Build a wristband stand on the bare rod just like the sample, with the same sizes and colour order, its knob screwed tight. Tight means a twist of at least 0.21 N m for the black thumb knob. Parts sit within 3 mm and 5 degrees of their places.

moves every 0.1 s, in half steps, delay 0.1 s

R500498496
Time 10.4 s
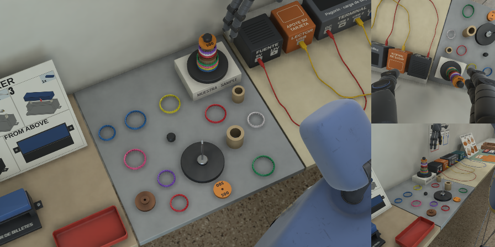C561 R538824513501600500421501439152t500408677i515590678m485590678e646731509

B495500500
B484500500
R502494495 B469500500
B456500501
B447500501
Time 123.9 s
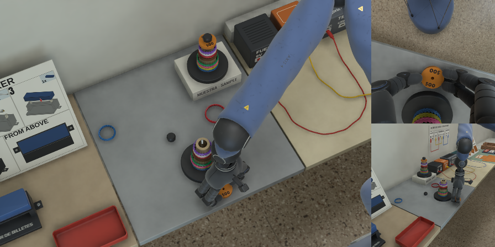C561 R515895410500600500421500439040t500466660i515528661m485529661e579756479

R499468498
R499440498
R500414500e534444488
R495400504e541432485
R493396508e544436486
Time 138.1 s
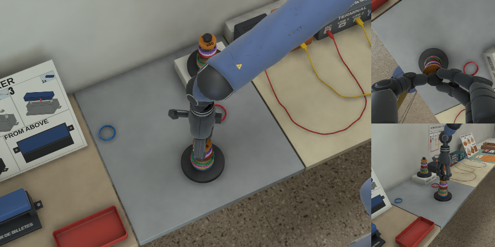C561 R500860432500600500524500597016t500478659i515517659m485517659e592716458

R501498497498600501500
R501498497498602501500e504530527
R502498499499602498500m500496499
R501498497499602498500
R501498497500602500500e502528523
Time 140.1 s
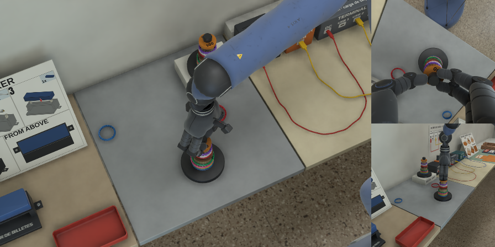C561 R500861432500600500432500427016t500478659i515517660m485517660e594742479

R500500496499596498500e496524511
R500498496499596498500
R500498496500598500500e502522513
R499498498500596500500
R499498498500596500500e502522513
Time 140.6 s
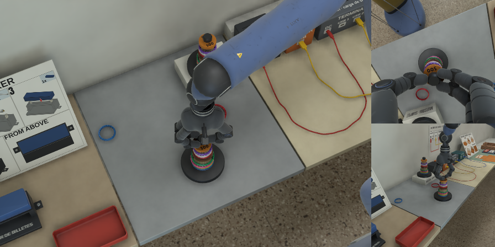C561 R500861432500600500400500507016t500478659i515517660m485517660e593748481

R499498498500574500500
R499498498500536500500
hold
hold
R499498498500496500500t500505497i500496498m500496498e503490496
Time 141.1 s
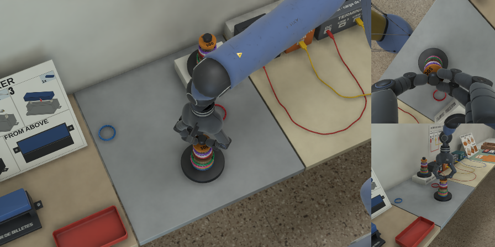C561 R500861432500600500412500548016t500478659i515517660m485517660e593751483

R499498498500494500500t500501499i500499499m500499499e505478491
R499496498500486500500t500499500i500501500m500501500e505468487
R501494497500472500500t500498500i500502500m500503500
R501496497500444500500t500497500i500503500m500504500e505480491
R499496498500416500500t500496500i500505500m500506500
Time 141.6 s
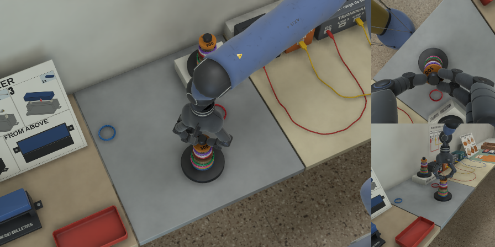C561 R500861432500600500406500534021t500476659i515520660m485519660e593745480

R500496496500404500500t500497500i500505500m500506500e504480489
R500498496500402500500t500499500m500504500
R498498496501402502500e502480490
R499498498501402502500t500501500
R501498497501402502500e501480488
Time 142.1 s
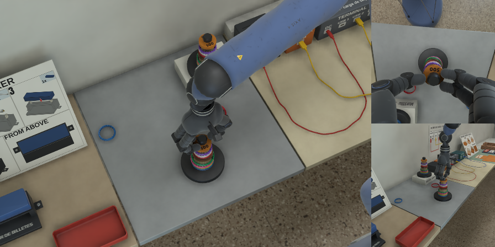C561 R500860432500600500414500449029t500473659i515525660m485525660e594740477

R501498497502400499500
R499496498502402499500
R499498498500406500500e502498499
R499498498501410502500
R501498497501408502500
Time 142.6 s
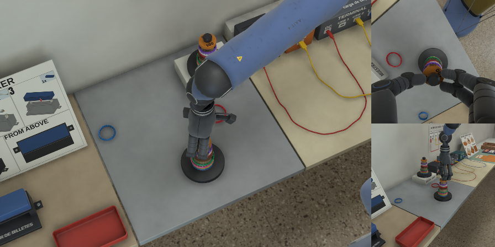C561 R500861432500600500485500401029t500474659i515525660m485525660e594735474

R500496496502404499500
R498496496502404499500e497478484
R498498496501404502500
R499498498501400502500e501476484
R501498497500402500500
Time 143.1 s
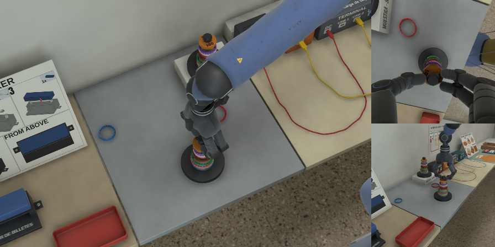C561 R500860432500600500567500426029t500474659i515525660m485525660e593730471

R500498496502402499500
R498498496501402502500e498480481
R499498498501402502500
R501496497501402502500
R500496496500402500500e496476478
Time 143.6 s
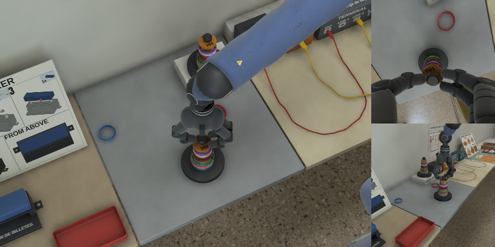C561 R500861432500600500600500507029t500474659i515525660m485525660e593723465

R498498496502402499500
R498498496503400501500
R500498496501398502500e496478478
R501498497500400500500
R499496498500400500500
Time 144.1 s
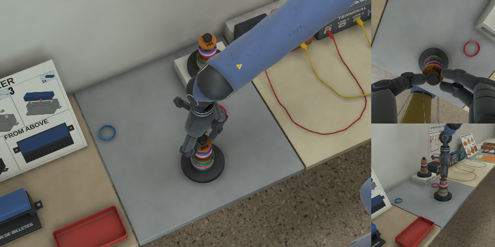C561 R500860432500600500555500584029t500474659i515525660m485525660e592716459

R498498496500398500500e494478474
R499498498501398502500
R500496496501398502500
R501496497500398500500e492476469
R501498497502404499500
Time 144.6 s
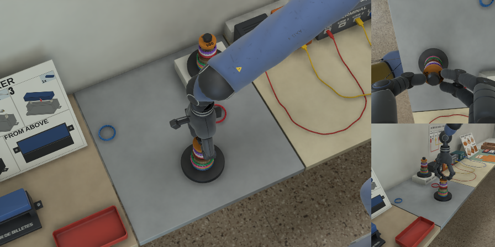C561 R500860432500600500465500594029t500474659i515525660m485525660e591710451

R498498496500438500500
hold
R501498497500498500500
hold
hold
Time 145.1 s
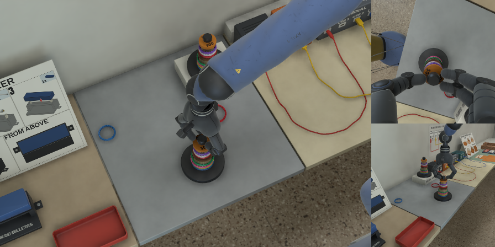C561 R500860432500600500434500575029t500474659i515525660m485525660e589706446

R498498496
hold
hold
hold
Rt500505500i500495500m500495500
R498498496500502500500
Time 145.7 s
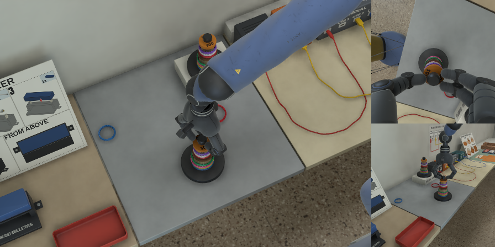C561 R500860432500600500434500575028t500474659i515525660m485525660e589706446

Ri500495500m500495500
R499498498501502502500t500498500i500495500m500495500
R499498498501502502500i500495500m500495500
R499498498500504500500i500495500m500500499
R500498496499508498500t500502499i500500499m500499499
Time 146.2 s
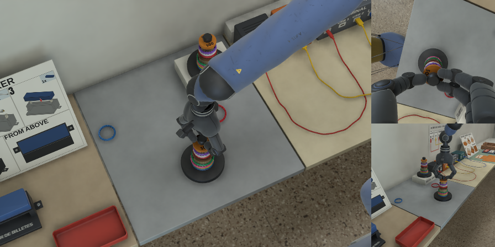C561 R500860432500600500435500576020t500475659i515518660m485518660e589706447

R500498496500518500500t500504498i500499498m500498498e499514516
R501498497500550500500t500505498i500498498m500496499e508540549
R502498499500582500500t500503499
R500498500500600500500t500503499i500497499m500495499
R499496498500604500500t500504498i500497499
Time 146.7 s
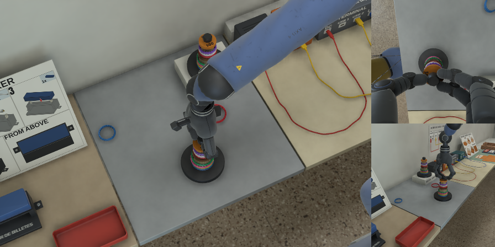C561 R500861432500600500474500597018t500477658i515517659m485518660e591712454

R498498496499604498500t500505498i500497499m500496498
R501498497499602498500t500506498e500530529
R501498497500598500500i500496499m500495498
R501498497500598500500
R501498497500598500500e502528523
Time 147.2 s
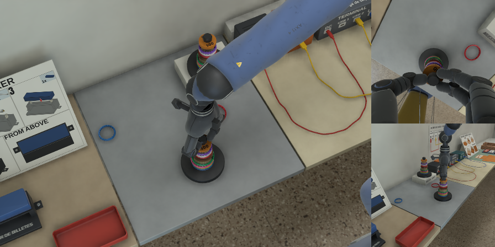C561 R500861432500600500562500578017t500477659i515516660m485518660e592720462

R501498497500600500500
R501498497499600498500
R501498497499596498500e500526522
R501498497500596500500
R501498497500598500500e501526520
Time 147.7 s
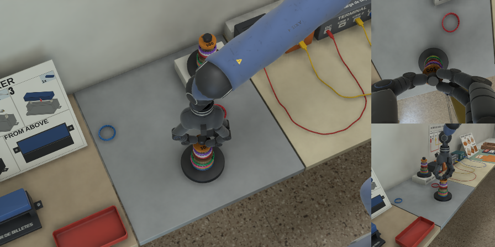C561 R500861432500600500600500499017t500477659i515516660m485517660e593727468

R501498497500598500500
R501498497500600500500
R501498497500598500500e501528520
R500498496499598498500
R500498496499596498500e499518512
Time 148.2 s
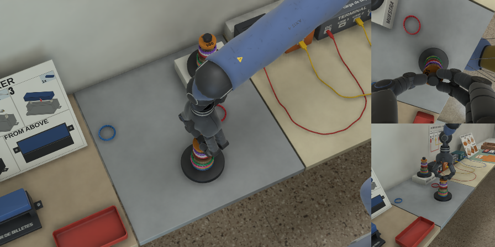C561 R500861432500600500561500421017t500477659i515516660m485517660e594733473

R500498496498592501500e502506504
R501498497500592500500
R501498497500594500500e502520513
R501498497500598500500
R500498496500598500500e501526517
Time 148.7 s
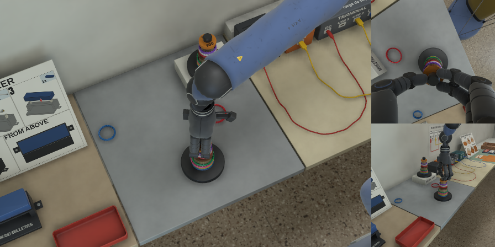C561 R500861432500600500478500402017t500477659i515516660m485518660e593737475

R500498496497598499500
R500498496498598501500e500524513
R499498498500598500500
R498498496500598500500
R498498496499598498500e501526515
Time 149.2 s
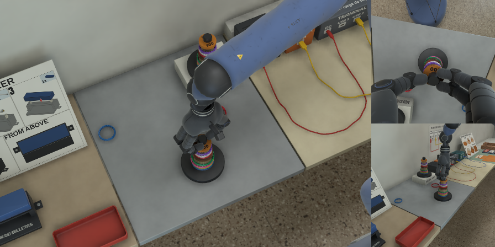C561 R500861432500600500410500457017t500478659i515516660m485517660e593743479

R499498498499598498500
R498498496500598500500e498520510
R499498498500598500500
R499498498500564500500
R499498498500528500500
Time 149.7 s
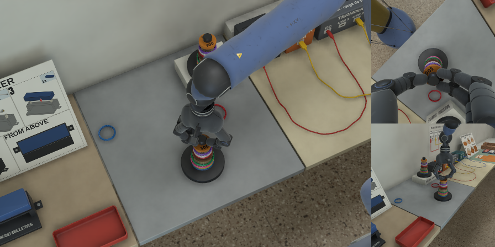C561 R500861432500600500409500542017t500478659i515516660m485517660e593748482

hold
hold
R499498498500498500500t500505498i500497499e502488495
R499496498500494500500t500502499i500499500m500498499e504476489
R499496498500486500500t500499500i500501500m500501500e503466483
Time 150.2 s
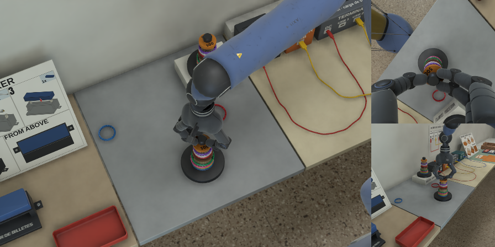C561 R500861432500600500411500546017t500477659i515516660m485517660e593748482

R501498497500472500500t500498500i500502500m500502500
R501496497500444500500t500497500i500503500m500504500e504480489
R501498497500418500500t500496500i500504500m500504500
R498496496500404500500i500507500m500506500e501480488
R501496497501400502500t500500499m500504500
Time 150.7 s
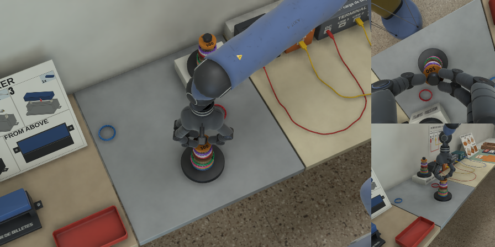C561 R500861432500600500400500501025t500473659i515521661m485521660e593741478

R501496497501400502500t500501500i500503500e501478488
R501498497502402499500
R498498496502402499500
R498500496500406500500
R501498497501410502500
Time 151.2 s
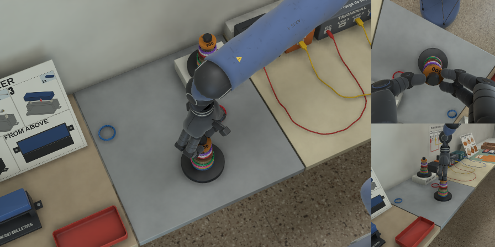C561 R500861432500600500438500422029t500473659i515525661m485525660e593735474

R501496497501408502500
R499496498503406501500
R499498498502402499500
R498500496502402499500e498482486
R498498496500402500500
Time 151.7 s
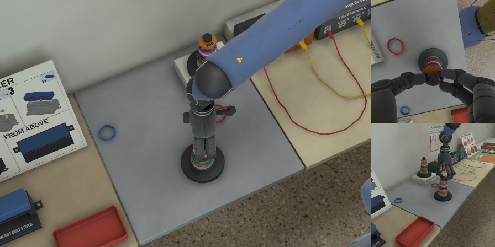C561 R500861432500600500520500402029t500473659i515525661m485525660e593732472

R501496497500404500500e501478484
R501498497501402502500
R499498498501402502500e498476481
R499498498502404499500
R498496496502402499500
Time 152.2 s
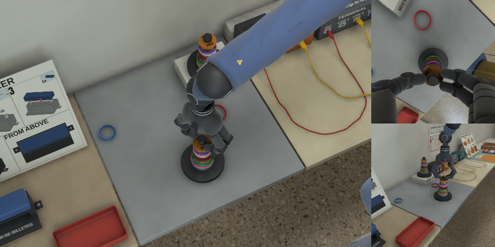C561 R500861432500600500590500455029t500473659i515525661m485525660e593725467

R498496496501400502500e499478480
R500498496501398502500
R500498496500398500500
R498498496500400500500e495478476
R499498498500400500500
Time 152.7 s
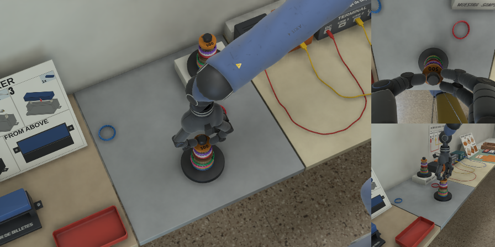C561 R500861432500600500589500545029t500473659i515525661m485525660e592718460

R501496497501398502500
R500496496501398502500e495476476
R501498497501398502500
R498498496500398500500
R499498498502400499500e490480469
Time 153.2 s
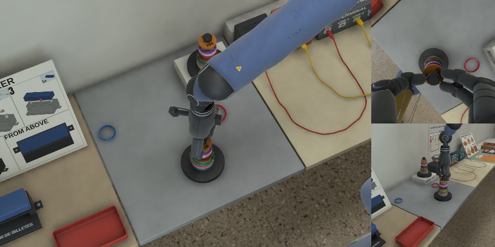C561 R500861432500600500516500599029t500473659i515525661m485525660e590711453

R498496496503398501500
R500498496501398502500e491476467
R501498497500410500500
R501498497500446500500
hold
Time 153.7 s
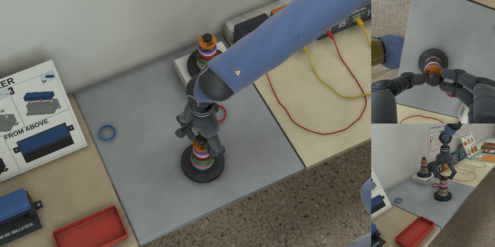C561 R500861432500600500435500576029t500473659i515525661m485525660e588704444

hold
hold
Rt500506500i500494500m500495500
R500498496500502500500
R501498497500504500500i500494500m500495500
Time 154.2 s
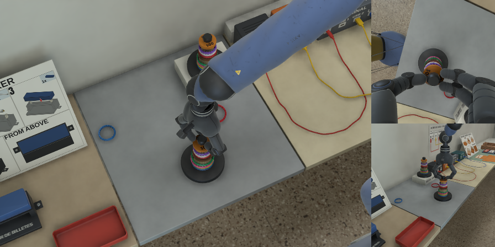C561 R500861432500600500433500575024t500476659i515522661m485523660e588704443

R499498498t500499499i500494499m500495499
R499498498500504500500i500498499m500495499
Rt500501499m500499500
R501496497502506499500t500504498i500498498m500499499
R500496496502518499500t500507497i500496498m500497498e500512513
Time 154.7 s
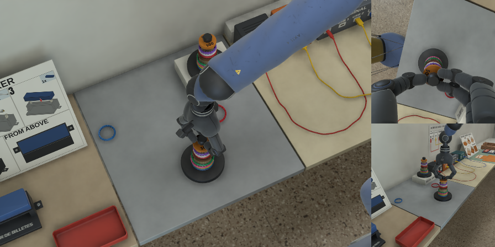C561 R500861432500600500436500577020t500476659i515518660m485519660e588704444

R498498496500550500500e510540553
R499498498498584501500t500506498i500495498m500494498
R500496500498600501500i500495498
R499496498499604498500
R499496498499604498500t500506497m500496498
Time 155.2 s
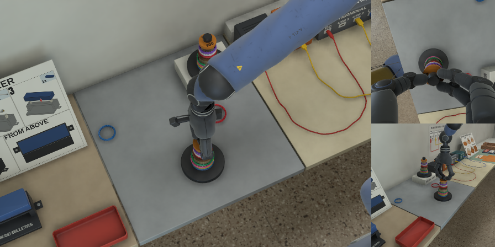C561 R500861432499600500492500600017t500478659i515517660m485518660e591711454

R499498498499602498500e502528528
R501498497500600500500
R501496497500598500500
R502498499500600500500e504528527
R501498497499598498500
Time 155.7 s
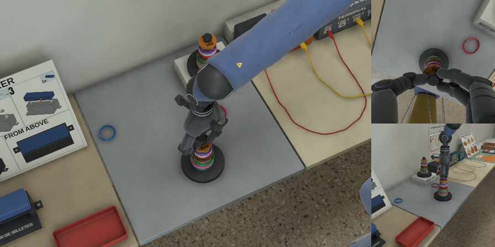C561 R500861432500600500575500566017t500478659i515517660m485518660e592719461

R501496497499598498500
R501496497500598500500e503528525
R501498497500600500500
R503496496500598500500e501526521
R503496496499596498500
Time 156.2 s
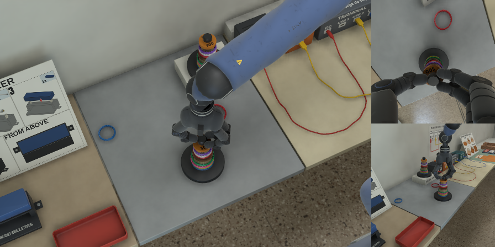C561 R500861432500600500598500482017t500478659i515517660m485518660e593726467

R503498496499600498500e501526520
R501498497500600500500
R502496495500598500500e502526519
R502496495500598500500
R500498496500598500500e500526518
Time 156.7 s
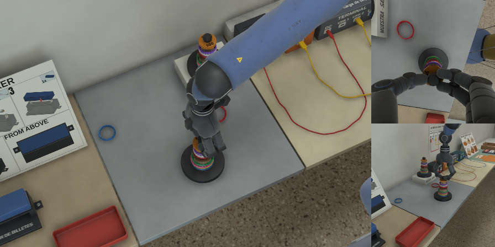C561 R500861432500600500546500411017t500478659i515516660m485518660e593732472

R500498496500596500500e501516511
R500496496500594500500e500506504
R500496496499592498500
R500496496497592499500e500522513
R500498496498596501500
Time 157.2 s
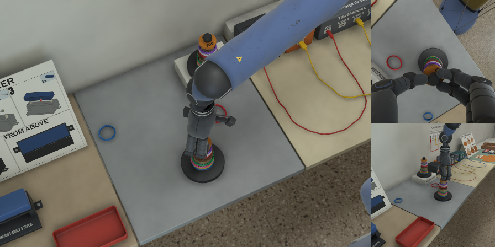C561 R500861432500600500462500408017t500478659i515517660m485518660e593736475

R500496496500598500500e501524515
R501496497500598500500
R498498496500598500500e499524512
R498498496500600500500
R498496496499598498500e496522511
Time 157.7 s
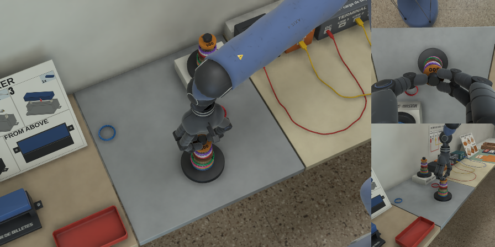C561 R500861432500600500404500473017t500478658i515517660m485518660e594742479

R499496498499598498500
R499496498500596500500e499522512
R499496498500564500500
R499496498500528500500
hold
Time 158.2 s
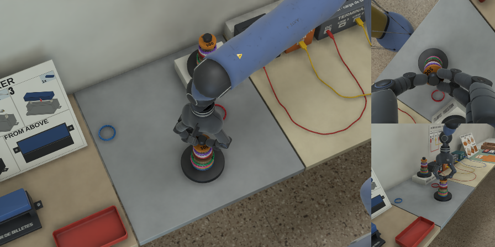C561 R500861432500600500411500545017t500478659i515517660m485518660e593747481

hold
R499496498500496500500t500505498i500497499e503490496
R499496498500494500500t500502499i500499499m500498499e504478489
R499496498500486500500t500499500i500501500m500501500e503468483
R499496498500472500500t500498500i500502500m500502500
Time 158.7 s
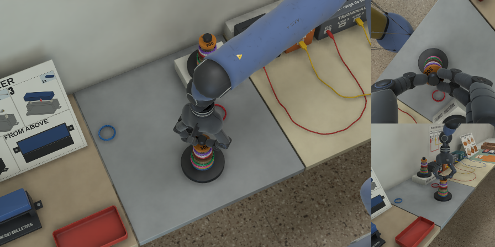C561 R500861432500600500410500544018t500477659i515517660m485518660e593745480

R499496498500444500500t500497500i500503500m500504500e502478490
R499496498500418500500t500496500i500504500m500504500
R501496497501404502500t500496500i500506500m500504500e503478488
R501498497501400502500t500499500i500504500m500503500
R501496497502404499500t500501500
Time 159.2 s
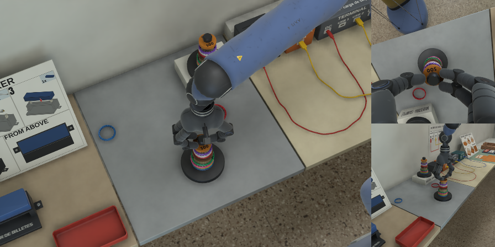C561 R500861432500600500402500482028t500472659i515523660m485523660e593738476

R501498497502406499500
R501500497500408500500
R499498498500408500500
R498496496501404502500
R498496496503402501500
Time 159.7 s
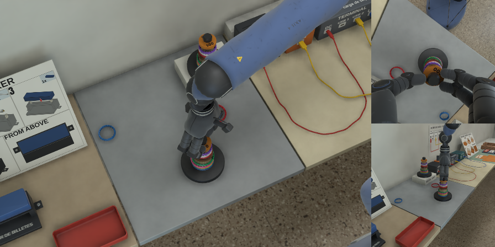C561 R500861432500600500451500413028t500474659i515524660m485525660e593734474

R501498497503402501500e499480485
R501498497500402500500
R499496498500402500500e499478483
R499498498500404500500
R498498496503402501500e498476481
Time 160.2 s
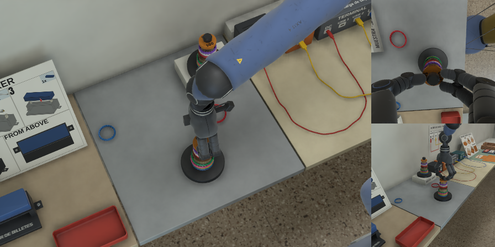C561 R500861432500600500538500407028t500474659i515524660m485525660e593728469

R501498497503402501500
R500498496501402502500e499476480
R499498498500402500500
R498496496500402500500
R498498496501400502500e496478478
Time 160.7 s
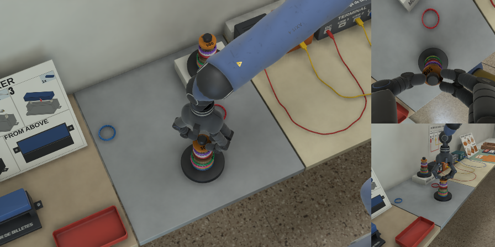C561 R500861432500600500596500472028t500474659i515524660m485525660e592721463

R499498498501398502500
R500496496503398501500
R500496496502398499500e492478475
R499498498500398500500
R499498498500398500500e493476472
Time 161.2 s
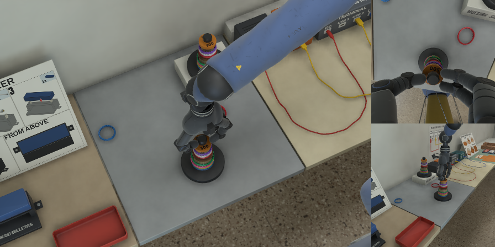C561 R500861432500600500579500561028t500474659i515524660m485525660e591714456

R499498498501398502500
R500498496501398502500
R500498496500396500500e490478469
R501498497502396499500
R498496496501400502500
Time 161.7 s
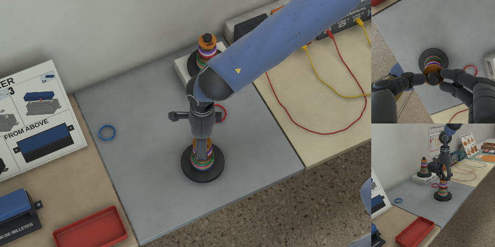C561 R500861432500600500497500600028t500474659i515524660m485525660e589708448

R500496496501398502500e492480469
R501498497500410500500
R501498497500446500500
R499498498500482500500
R499498498
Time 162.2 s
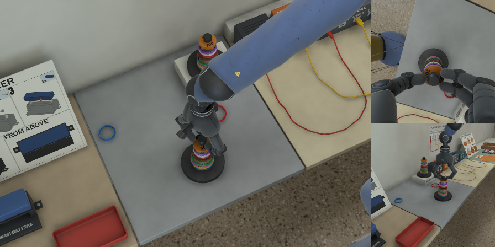C561 R500861432500600500433500574028t500474659i515524660m485525660e587702440

hold
hold
R500496496500502500500t500503500i500498500m500498500
Rt500506500i500495500m500495500
R501498497500504500500i500495500
